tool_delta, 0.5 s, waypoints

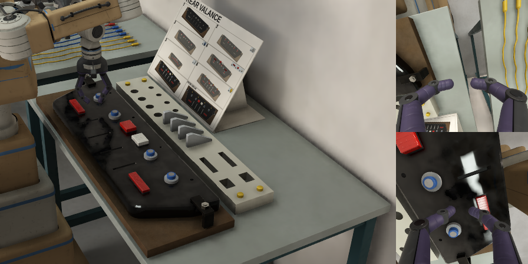R -291 949 1721, -1 100 0, -99 -1 -16, 23, tips 0 -20 146, 0 19 146. L -436 890 2063, 0 100 0, -34 0 94, 26, tips 0 22 130, 0 -21 130. Base. Camera 1031, 2 52 85, 100 -4 0

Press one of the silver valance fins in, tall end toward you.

R521381500500500569499t500500501i500499500 L500500500t500500500i500500500 B500500500
